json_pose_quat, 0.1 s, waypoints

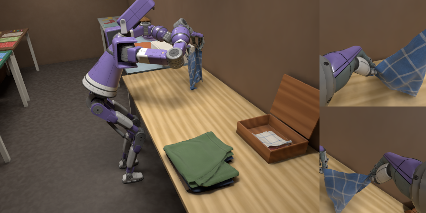R 569 -150 318, 21 2 -98, 98 7 21, 0, tips 14 43 123, 21 50 125, 5 48 126, -12 47 122. L 568 16 195, 14 -46 -88, -99 -9 -11, 0, tips 15 -41 125, 22 -50 126, 8 -49 126, -13 -47 122. Base. Camera -161 -1705 820, 23 84 -49, 95 -29 -5
{"right": {"position": [0.569, -0.150, 0.318], "rotation": [0.071, 0.678, 0.727, 0.078], "gripper": 0.000, "thumb": [0.014, 0.043, 0.123], "index": [0.021, 0.050, 0.125], "middle": [0.005, 0.048, 0.126], "ring": [-0.012, 0.047, 0.122]}, "left": {"position": [0.568, 0.016, 0.195], "rotation": [0.124, 0.705, -0.664, 0.216], "gripper": 0.000, "thumb": [0.015, -0.041, 0.125], "index": [0.022, -0.050, 0.126], "middle": [0.008, -0.049, 0.126], "ring": [-0.013, -0.047, 0.122]}, "base": [0.000, 0.000, 0.000]}

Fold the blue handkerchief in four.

{"right": {"position": [0.569, -0.151, 0.317], "rotation": [0.072, 0.680, 0.725, 0.081], "thumb": [0.019, 0.073, 0.107], "index": [0.019, 0.030, 0.115], "middle": [0.005, 0.038, 0.120]}, "left": {"position": [0.568, 0.038, 0.226], "rotation": [0.073, 0.709, -0.677, 0.181], "thumb": [0.019, -0.076, 0.107], "index": [0.019, -0.030, 0.116], "middle": [0.005, -0.040, 0.120]}, "base": [0.000, 0.000, 0.001]}
